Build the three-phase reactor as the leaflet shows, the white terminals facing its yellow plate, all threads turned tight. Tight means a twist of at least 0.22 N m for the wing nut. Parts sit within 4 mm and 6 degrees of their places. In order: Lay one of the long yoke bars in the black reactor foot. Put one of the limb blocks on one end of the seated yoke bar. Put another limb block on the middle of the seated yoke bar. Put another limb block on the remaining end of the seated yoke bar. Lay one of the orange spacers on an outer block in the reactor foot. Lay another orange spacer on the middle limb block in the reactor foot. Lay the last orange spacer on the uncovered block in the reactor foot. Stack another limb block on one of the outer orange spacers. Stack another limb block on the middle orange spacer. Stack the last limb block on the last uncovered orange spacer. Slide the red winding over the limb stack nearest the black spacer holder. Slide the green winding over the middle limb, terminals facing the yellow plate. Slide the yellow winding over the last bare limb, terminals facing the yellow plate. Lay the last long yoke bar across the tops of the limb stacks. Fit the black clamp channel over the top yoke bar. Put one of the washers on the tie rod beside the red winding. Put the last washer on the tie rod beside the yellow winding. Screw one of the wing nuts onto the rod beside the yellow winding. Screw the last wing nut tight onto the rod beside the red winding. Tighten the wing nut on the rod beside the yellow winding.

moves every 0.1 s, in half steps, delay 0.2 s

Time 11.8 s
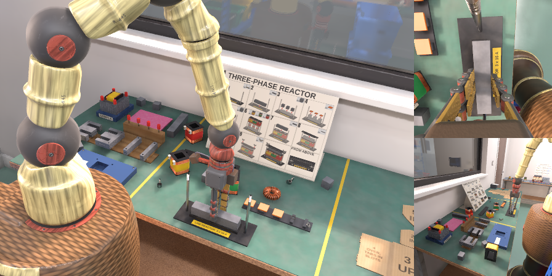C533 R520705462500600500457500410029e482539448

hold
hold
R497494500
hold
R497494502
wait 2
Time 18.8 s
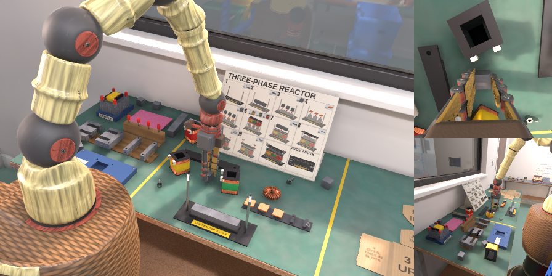C533 R514707511500600500452500412029e476546476

R520436431498496501500
R529458411
R536476403
R535486399497498500500
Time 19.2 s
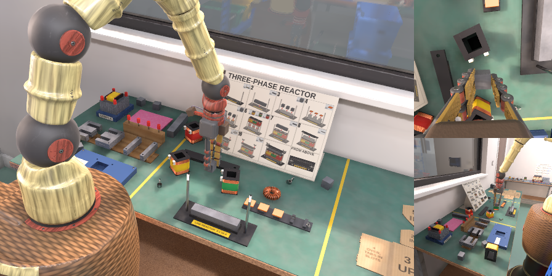C533 R516692503500600501453501412029e471535466

R535488399499496498500
R532488398499496498500
R532490398
R533496400496498498500
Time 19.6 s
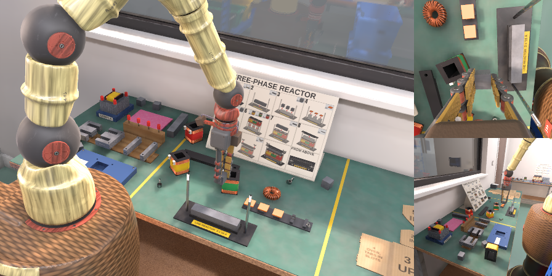C533 R523688483499600501455501411029e473532454

R531506404497496500500
R524532427497496500500
R514554453
R504554479
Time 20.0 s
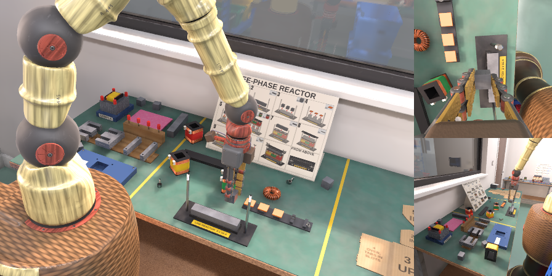C533 R530688463500600501457500410029e476531444

R501536494
R497516500
hold
hold
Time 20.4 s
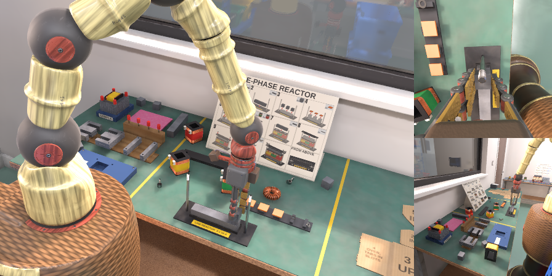C533 R533698457500600500458500409029e484537443

hold
hold
R497500500
R494504499
